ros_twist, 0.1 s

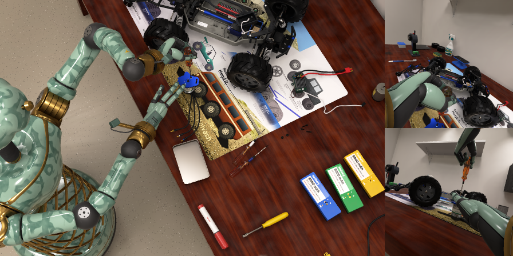R 333 321 775, -21 70 -69, 58 65 48, 25, tips 46 87 63, 22 120 81, 4 129 86. L 416 401 961, 80 24 -55, 38 -91 15, 0, tips 13 -35 103, 15 -42 104, 6 -38 51. Camera 682 -334 2443, -13 34 -93, 95 31 -2

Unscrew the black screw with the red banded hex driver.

right_twist: {linear: {x: 0.000, y: 0.000, z: 0.000}, angular: {x: 0.00, y: 0.00, z: 0.00}}
right_gripper: {position: 0.023}
right_thumb: {thumb_x: 0.000, thumb_y: 0.000, thumb_z: 0.000}
right_index: {index_x: 0.000, index_y: 0.000, index_z: 0.000}
right_middle: {middle_x: 0.000, middle_y: 0.000, middle_z: 0.000}
left_twist: {linear: {x: -0.001, y: 0.011, z: -0.010}, angular: {x: 0.06, y: 0.06, z: 0.69}}
left_gripper: {position: 0.000}
left_thumb: {thumb_x: 0.000, thumb_y: 0.000, thumb_z: 0.000}
left_index: {index_x: 0.000, index_y: 0.000, index_z: 0.000}
left_middle: {middle_x: 0.000, middle_y: 0.000, middle_z: 0.000}
